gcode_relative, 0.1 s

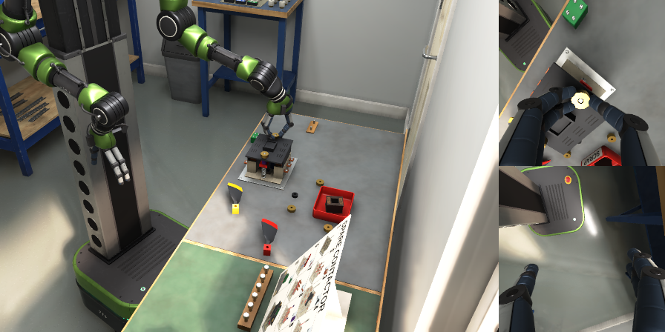R 175 -201 888, 4 -1 -100, 100 -5 4, 126, tips 0 -75 146, 12 74 147, -12 74 147. L 433 320 860, -4 -5 -100, 62 78 -6, 16, tips 0 17 144, 12 -17 146, -12 -15 146. Base. Camera 1189 -873 1732, -48 66 -58, 80 60 2

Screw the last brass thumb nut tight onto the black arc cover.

T2 G91 G1 X0.4 Y-0.3 Z1.0 A0.2 B-0.1 C-4.0 S1.0
T2 M100 (thumb) 0.0 6.8 2.9
T2 M100 (index) 0.0 -5.1 2.1
T2 M100 (middle) 0.0 -4.6 2.0
